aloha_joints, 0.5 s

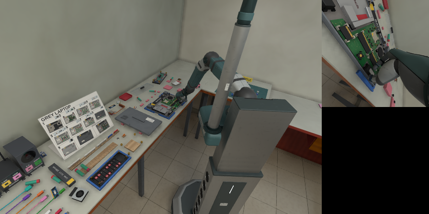R joints -22 69 87 -17 -45, 655 230 834, 35 -31 -88, 55 83 -8, 11, tips 15 30 124, 15 66 125, 7 44 63. Torso joints 771. Base. Camera -724 452 1737, 81 -2 -58, 1 -100 5
[-0.389, 1.203, 1.519, -0.302, -0.786, 0.11, 0.015, 0.030, 0.124, 0.015, 0.066, 0.125, 0.007, 0.044, 0.063, 0.771, 0.000, 0.000, 0.000]

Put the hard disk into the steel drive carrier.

[-0.376, 1.137, 1.544, -0.262, -0.790, 0.11, 0.015, 0.029, 0.124, 0.015, 0.065, 0.125, 0.006, 0.043, 0.072, 0.771, 0.000, 0.000, 0.000]
